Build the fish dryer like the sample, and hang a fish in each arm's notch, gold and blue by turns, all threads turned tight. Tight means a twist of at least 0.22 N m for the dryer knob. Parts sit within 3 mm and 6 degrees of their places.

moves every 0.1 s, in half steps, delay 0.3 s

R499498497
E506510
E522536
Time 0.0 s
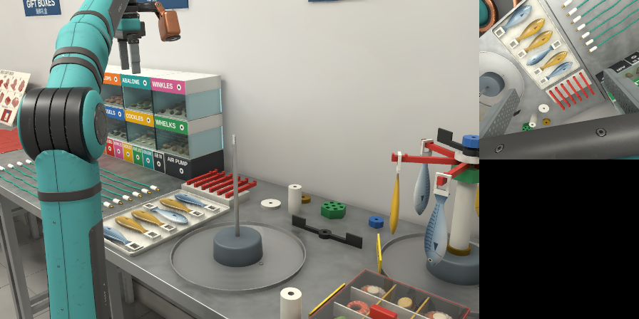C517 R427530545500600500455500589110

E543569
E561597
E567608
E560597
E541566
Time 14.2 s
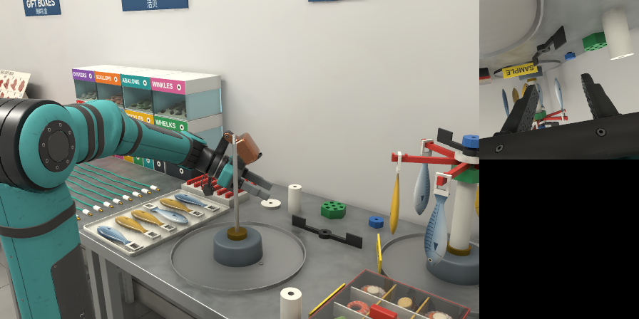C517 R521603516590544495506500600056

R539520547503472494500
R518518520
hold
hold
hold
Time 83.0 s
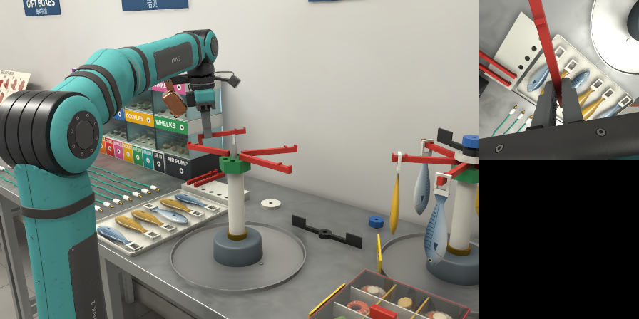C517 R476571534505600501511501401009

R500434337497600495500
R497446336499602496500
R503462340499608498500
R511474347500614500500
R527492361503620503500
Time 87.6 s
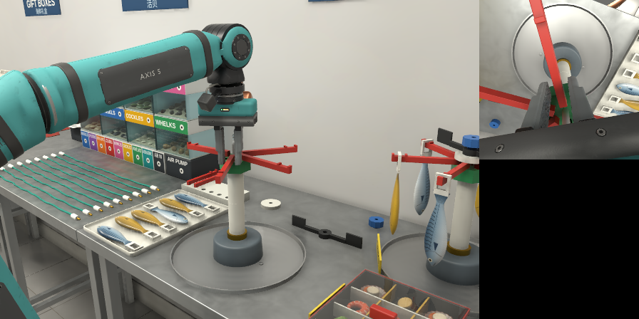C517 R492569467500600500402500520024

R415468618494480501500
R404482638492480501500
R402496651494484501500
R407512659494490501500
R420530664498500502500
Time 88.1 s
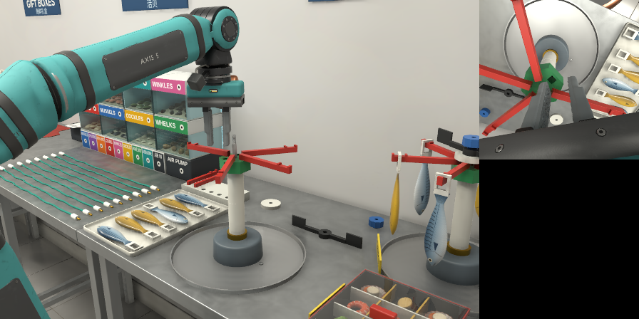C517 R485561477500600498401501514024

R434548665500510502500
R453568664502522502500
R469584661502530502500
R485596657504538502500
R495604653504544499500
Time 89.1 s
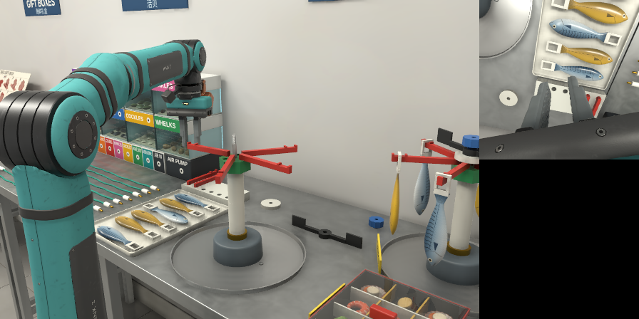C517 R465581538500600496405501532024

R504606634506544499500
R503596603503534498500
R502582566503522498500
R501554530
R501528510
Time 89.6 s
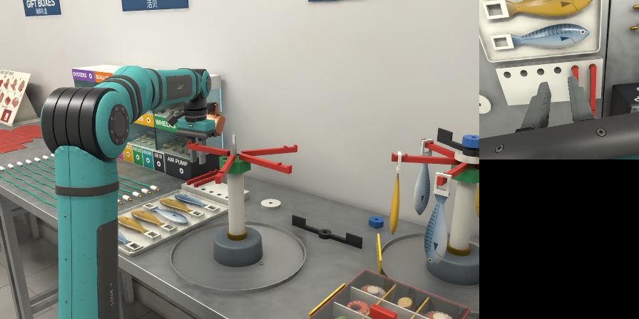C517 R466605569500600499422500562024

hold
hold
hold
hold
hold
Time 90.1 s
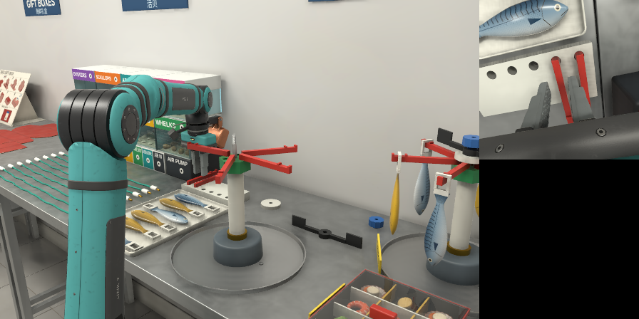C517 R466614576500600500426500567024

hold
R500496497
R502496496
hold
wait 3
R497516497
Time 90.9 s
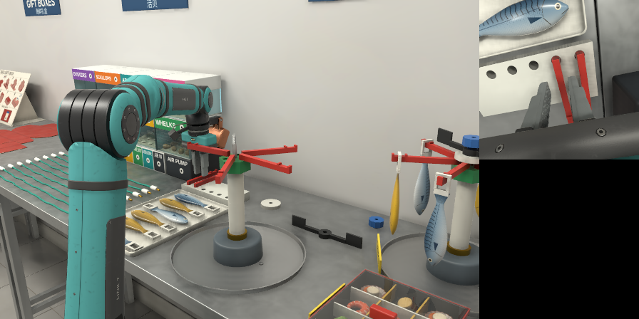C517 R466614575500600500426500567024

R496534496
R496546496
R497546497
R499530499
R499516499
R499504499
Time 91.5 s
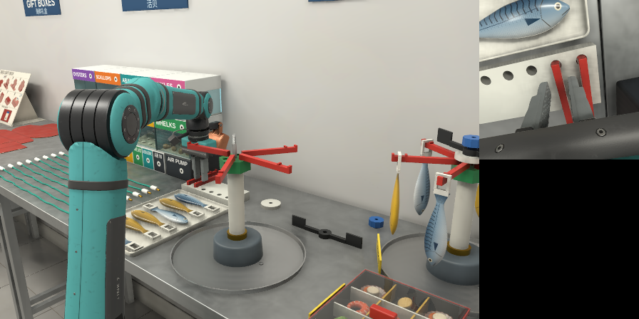C517 R466619575500600500426500567024

R500498497500500500476
R500498497
hold
hold
hold
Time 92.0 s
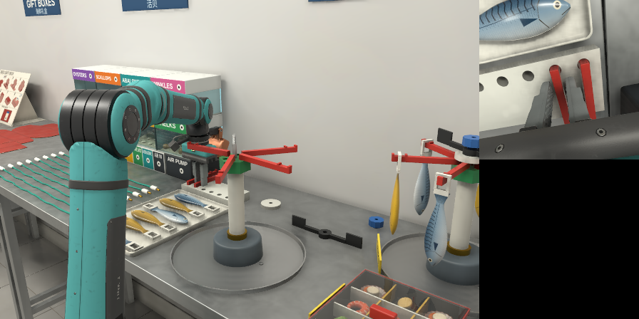C517 R466622575500600500426500567009

hold
R497474497
R497446497
R499404496
R500374492501496501500
R504360469501480501500
R510360440500458500500
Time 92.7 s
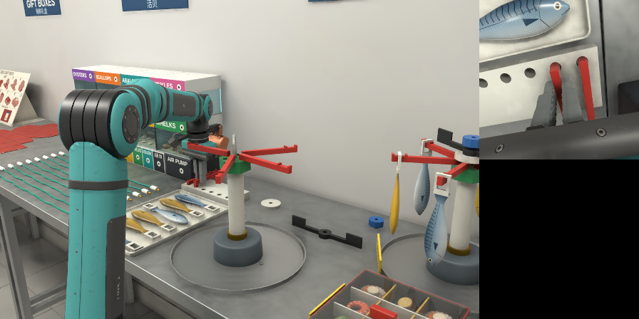C517 R466618575500600500426500567009

R517376403500432500500
R522394374500412500500
R525410356500400500500
R527418348500394500500
R527418347497392499500
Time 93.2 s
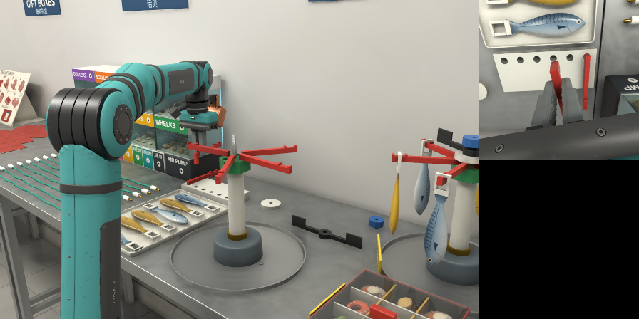C517 R468593566500600500413500549009

R528420348498392498500
R525420348498392500500
R526420346498392500500
R526420347500390500500
R526420348498390499500
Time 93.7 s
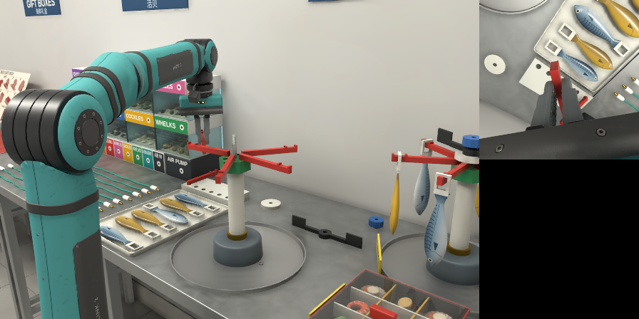C517 R473578538500600500402500480009

R527422346498390499500
R528426346498390499500
R526438346499388498500
R527454346499386498500
R524476350498384501500
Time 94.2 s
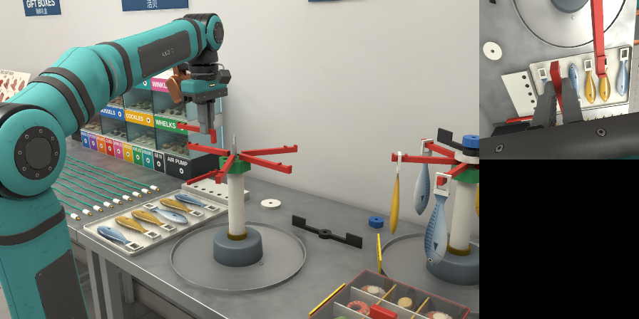C517 R478563508500600500441500419009

R521498360498388501500
R516526394498412500500
R510542430498442500500
R505540464498470500500
hold
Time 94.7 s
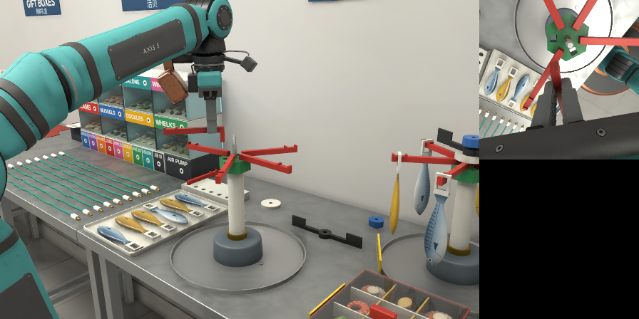C517 R483556480500600501513501401009

hold
hold
hold
hold
hold
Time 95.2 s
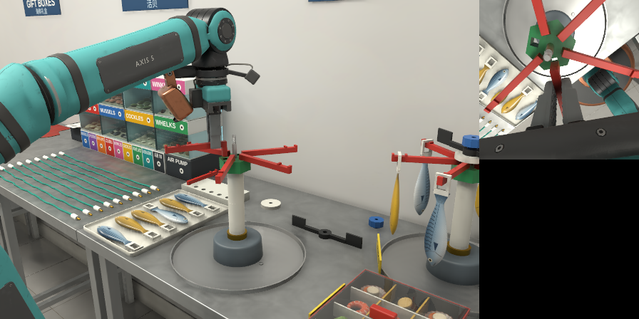C517 R484562473500600500531500405009

hold
R497500501
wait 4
R498500499
R498504499
R498508499503498499500
R499512497
R499514497
R499514497
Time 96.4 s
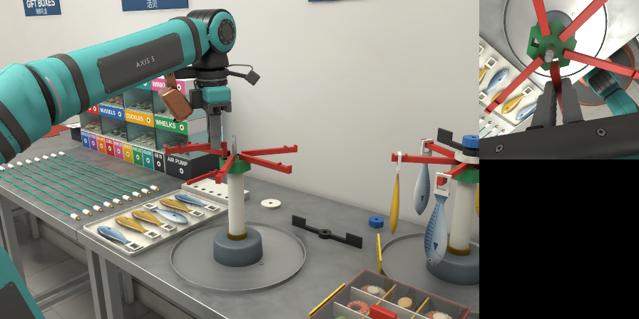C517 R484563474500600500531500405009

R498514499
R496514499
R496514499
R496514499
R498514499
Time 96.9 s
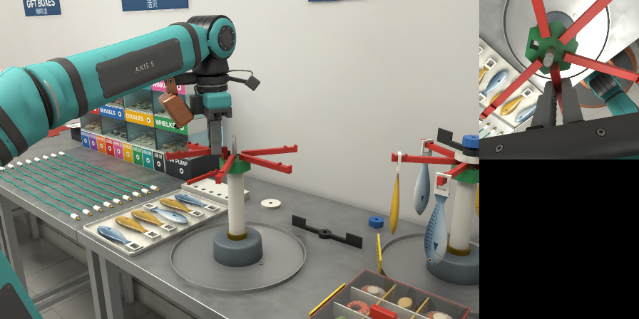C517 R485566474500600501532501405009

R498512499
hold
hold
hold
hold
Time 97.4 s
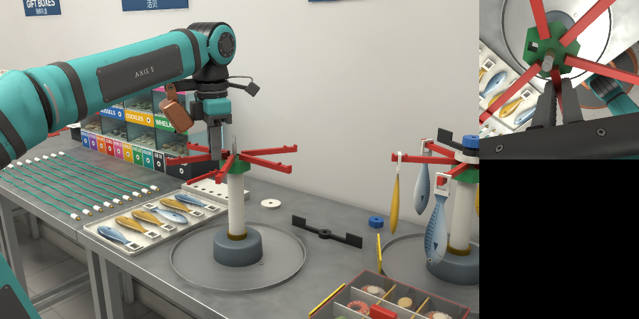C517 R484569474500600501532501405009

R497498497500500500515
hold
hold
R498498499
R499486504500502500500
R498462512499508502500
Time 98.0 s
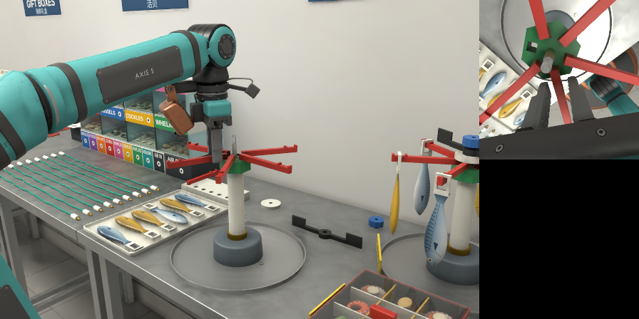C517 R484569474500600501532501405024

R494448536499526504500
R489452579498554506500
R486470619500582508500
R483492646499600512500
R478510657501608512500
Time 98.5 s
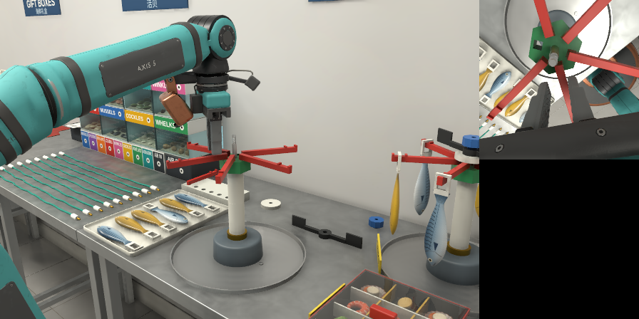C517 R484564476499600501525501403024

R472524661504610512500
R467540659506612511500
R461554657508610510500
R458568653509608509500
R457578651510606507500
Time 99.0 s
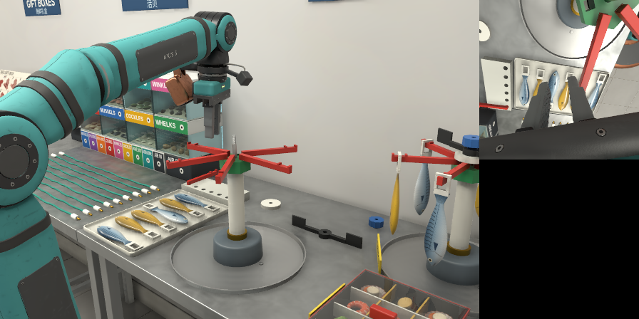C517 R481564504493600503460500408024

R455584648511606506500
R457588646512604504500
R455590645512604502500
R457590644512604502500
R458590644512604501500
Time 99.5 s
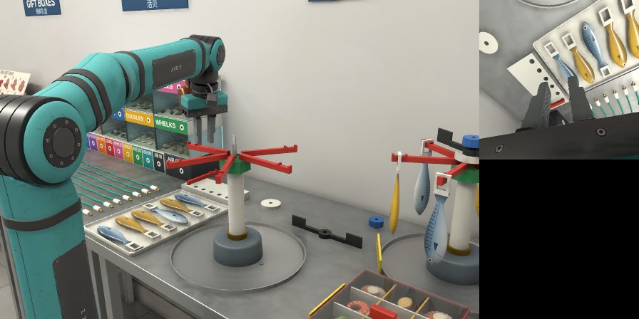C517 R473578534494599513410500457024

R459590643512604499500
R459590640512602497500
R461590636511600496500
R465586615511586494500
R474582582509562496500
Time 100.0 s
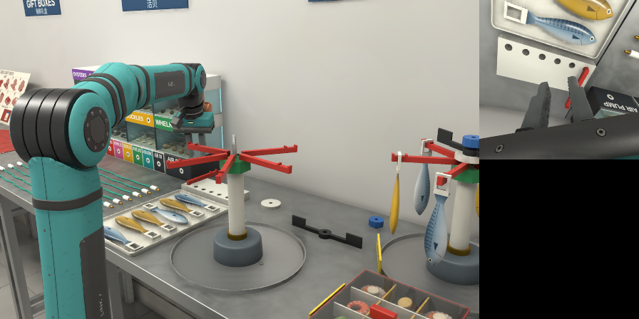C517 R465596562505598519403500525024

R485564546505536497500
R492540519
hold
hold
hold
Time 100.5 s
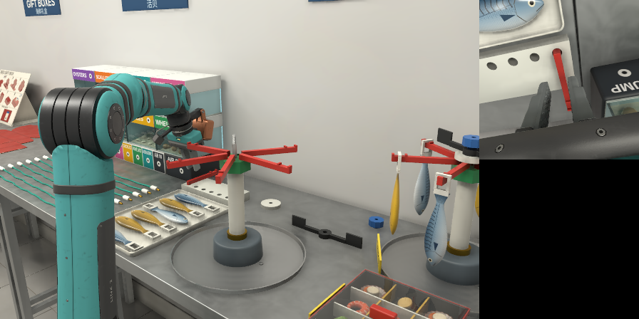C517 R460612581517597519425500567024

hold
hold
hold
R502496496
hold
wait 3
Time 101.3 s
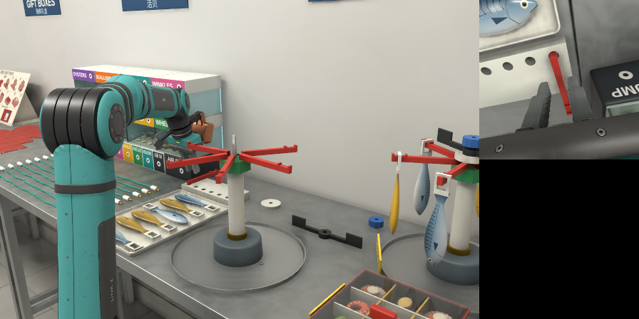C517 R460613581518597519426500568024

R499514499
R499532499
R499546499
R499546499
R499532496
hold
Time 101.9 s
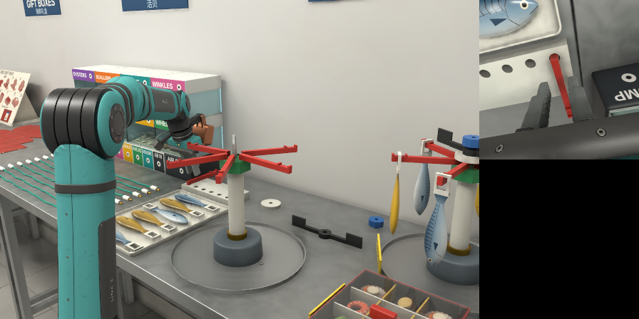C517 R460616581518597519426500568024

hold
R500500497500500500476
hold
hold
hold
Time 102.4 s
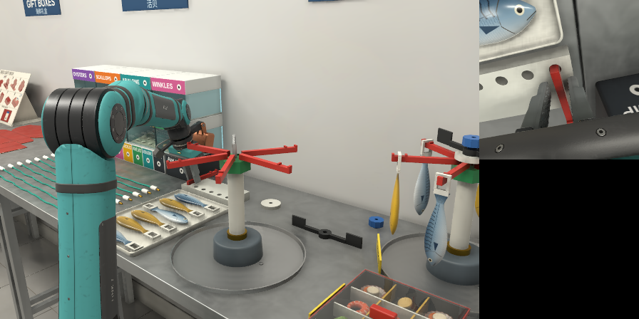C517 R460621581518597519426500568024

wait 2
R497476497
R497450497
R499410496
R502382493
R510366472501496501500
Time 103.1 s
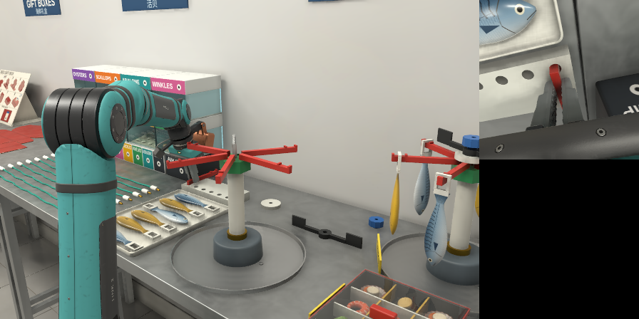C517 R460620581517597518426500568009

R521364446501492501500
R534378407500486500500
R547400375500480500500
R556416353500476500500
R559426344500474500500
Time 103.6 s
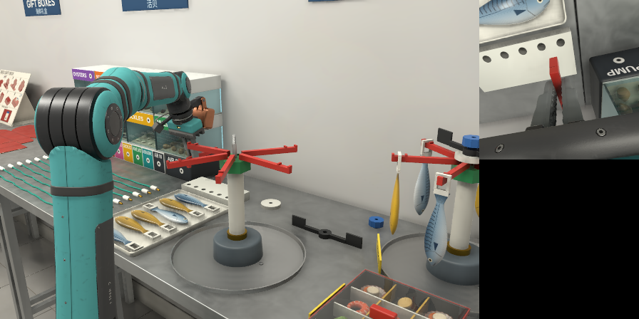C517 R462598577516597519425500566009

R560430340499474498500
R560430341499474498500
R561430339499474498500
R560430339500474500500
R562430338500474500500
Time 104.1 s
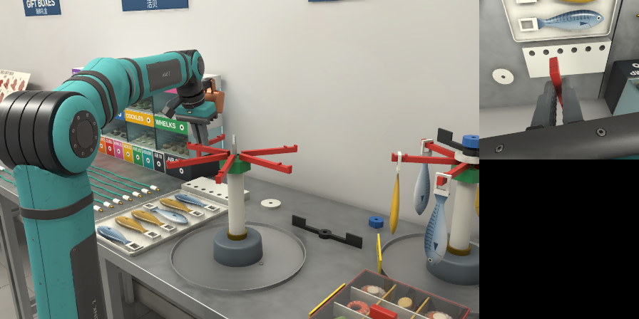C517 R473583549513597522415500553009

R560430340500474500500
R561430340499474498500
R561430340499474498500
R559432343499476498500
R554440353497476499500
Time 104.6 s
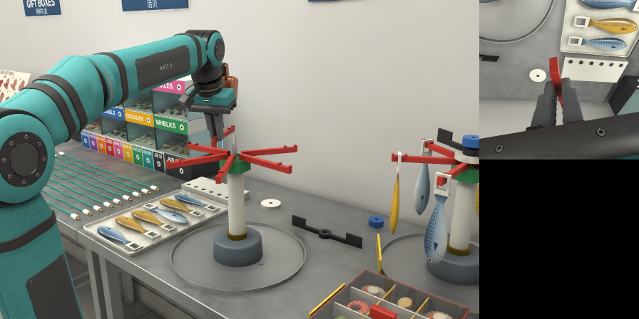C517 R485570519509597524407499537009

R543470385498482499500
R529500422498488499500
R515516458
hold
hold
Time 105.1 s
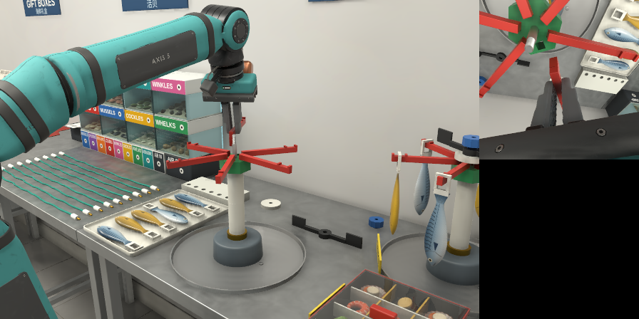C517 R496559490505597525402500521009

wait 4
R498498500
hold
hold
R498502500
R498506500
R500510500498498498500
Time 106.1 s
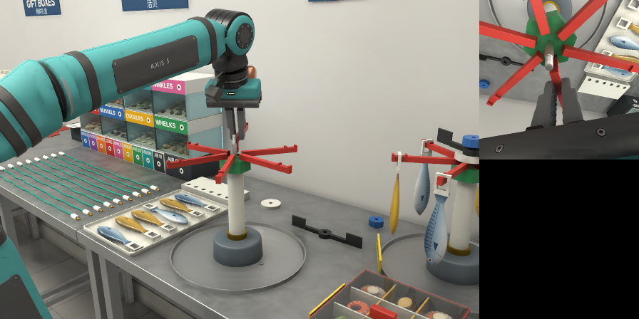C517 R497561488505597525402500520009

R500512500
R500514500
R498514498
R498514498
R498514498
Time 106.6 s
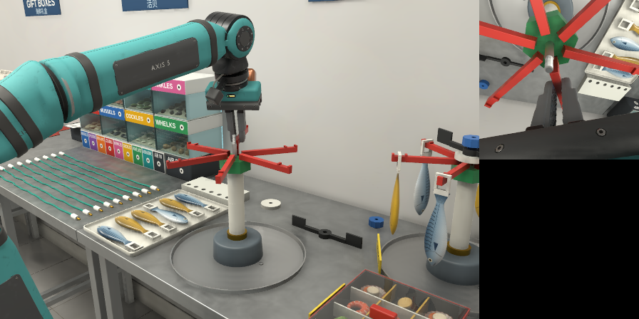C517 R497563488506597524402501520009

R498514498
R498514498
R498514498
R498514498
hold
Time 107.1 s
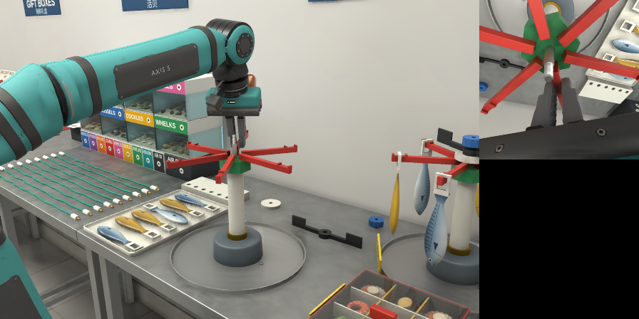C517 R497566488506597524402501520009

hold
hold
R500500498500502500500
R500500498500504500500
R502500498500506500500
R502500498500506500500
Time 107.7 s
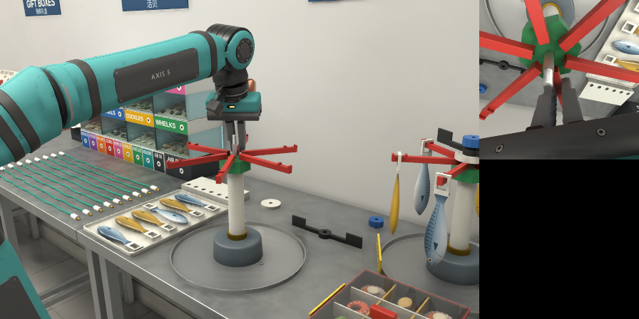C517 R497568488506597524402501520009

hold
hold
hold
R500500498500502500500
R500500498500504500500
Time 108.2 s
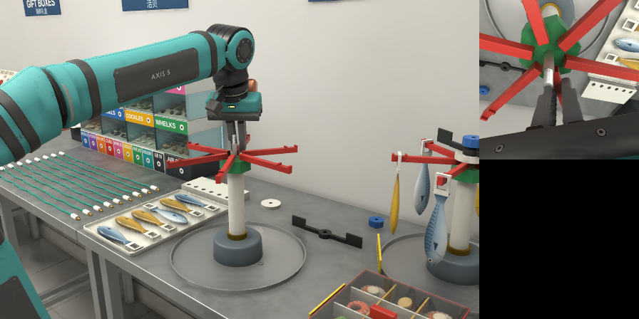C517 R497568488506597524403501523009

hold
hold
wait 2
R498500499500500498515
hold
hold
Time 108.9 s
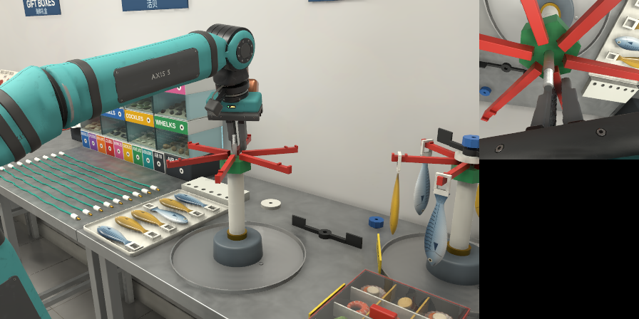C517 R497568488506597524403500524009

hold
R505484503500498500500
R513462509498494500500
R540458529494484501500
R577478556486470503500
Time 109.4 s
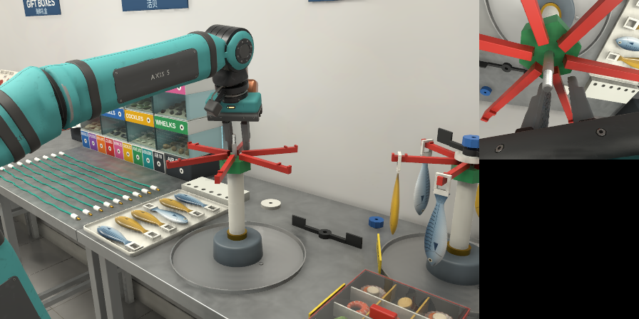C517 R497569488507597523403501524024

R605514585478458503500
R617548607472448503500
R605578618470444502540
R582600622468442500540
R554616622468444495540
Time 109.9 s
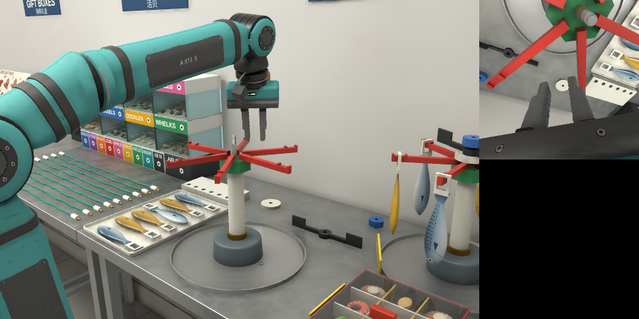C517 R509565497503599517400501508024

R525630619469446493525
R504638619469448490500
R488642615472452488500
R483642612472454488500
R481642607475456487500
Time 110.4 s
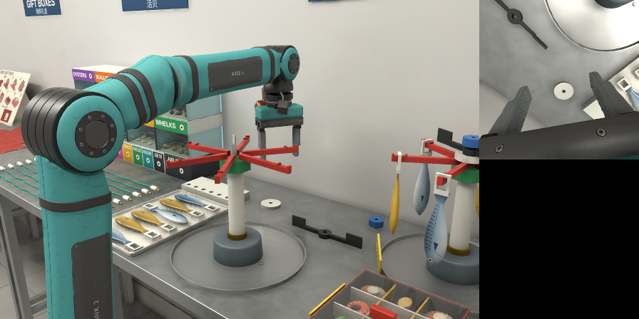C517 R523586520502600496404500471076

R484628590481462488500
R488610562489474491500
R493576533493486496500
R495542511
hold
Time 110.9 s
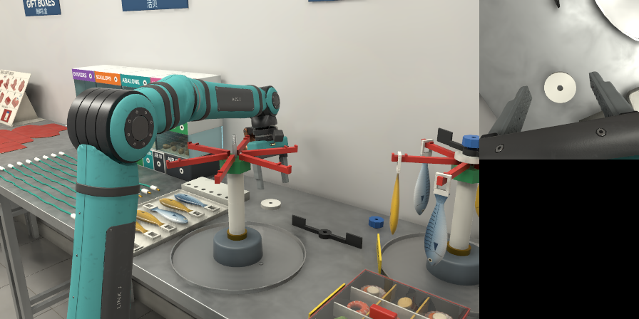C517 R520614542513597480417500444076

hold
hold
hold
hold
hold
R500496497
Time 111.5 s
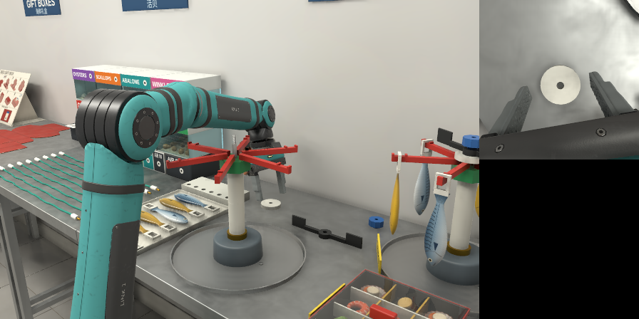C517 R519621544515597479419499441076

hold
hold
R502512497
R502528497501500498500
R502538497
R500536497
R498524496
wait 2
R500498497500498500460
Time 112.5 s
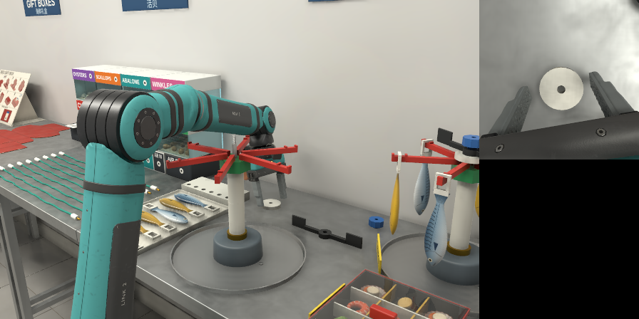C517 R520626544516597479419500441076

R500498497500498500460
R500498497500500500460
R498498499500500500460
R498498499500500500490
R498498499500500500490
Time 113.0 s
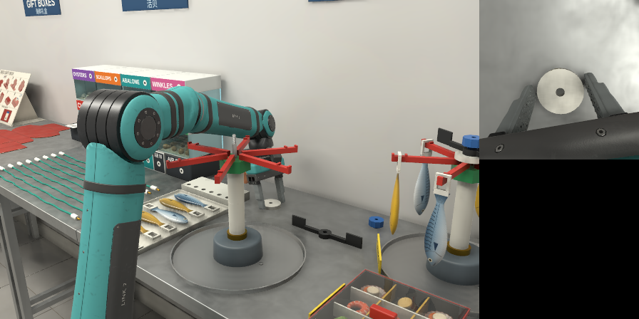C517 R520628544516597479420500440054

R500498497502500501490
hold
hold
R500498497500500500500
hold
hold
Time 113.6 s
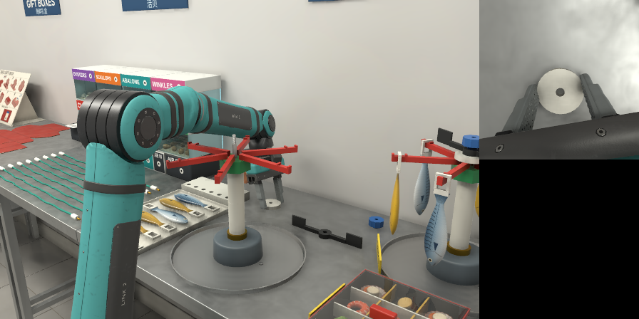C517 R520628544516597479420500440053

hold
R499472494
R500444490
R502402474500498500500
R503374452500496500500
R505356434500494500500
R505346421500492500500
R505344415500492500500
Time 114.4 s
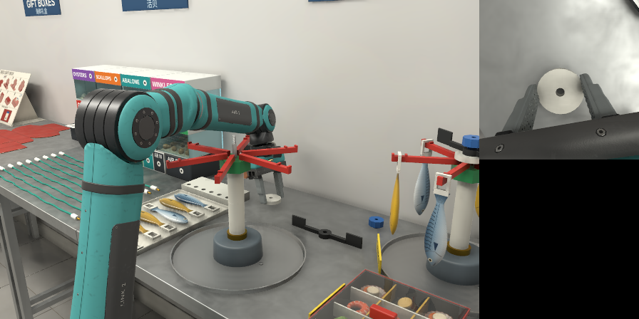C517 R520622543515597479420500440053

R505344412500492500500
R501346406500494500500
R495350402500494500500
R482356394
R470366387
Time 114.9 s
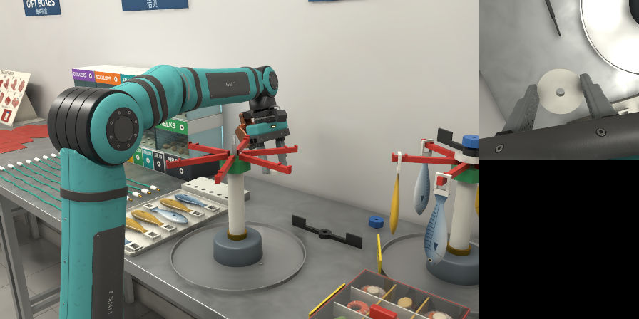C517 R521590528516597481423500436053

R453378377498502499500
R440392371498504499500
R424408365498506499500
R414424363500508500500
R408440364500510500500
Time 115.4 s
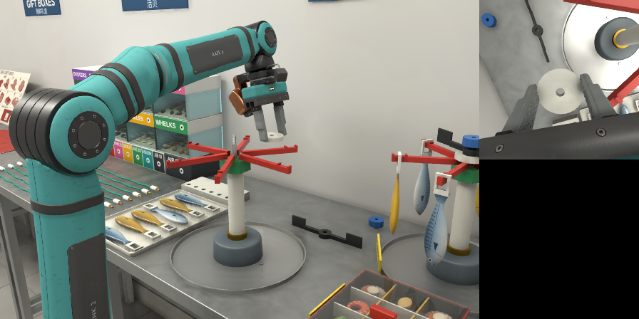C517 R517566509517597481424500434053

R410456373500510500500
R427484403499508502500
R451510436499506502500
R474520468
hold
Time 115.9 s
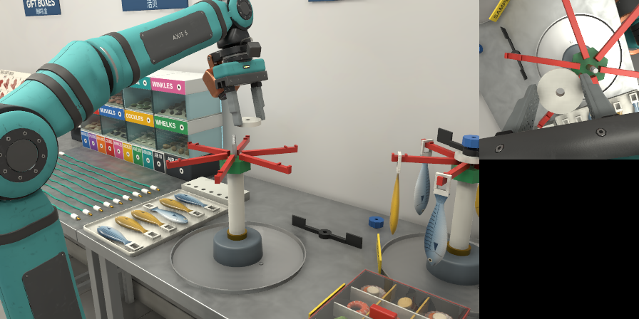C517 R502552484517597481421501438053

R495506494
hold
hold
hold
hold
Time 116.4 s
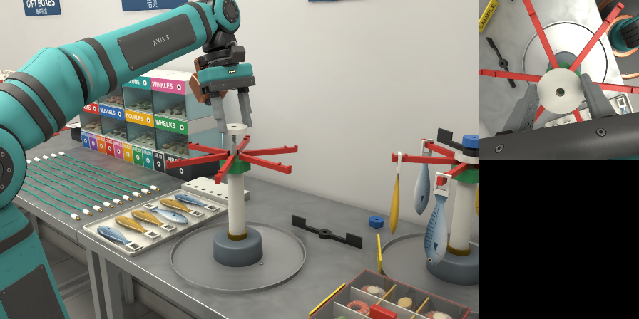C517 R496554476515597480420500440053

hold
R497498500
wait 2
R497502498
R497506498
R497510498
R498512499
R498514499498500499500
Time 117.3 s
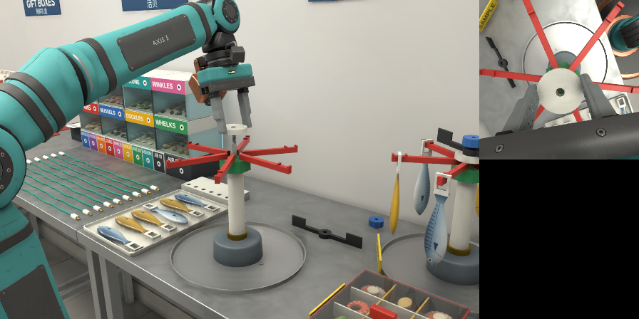C517 R496554476515597480420500440053

R498514499
R498514499
R498514499
R498514499
R498514499
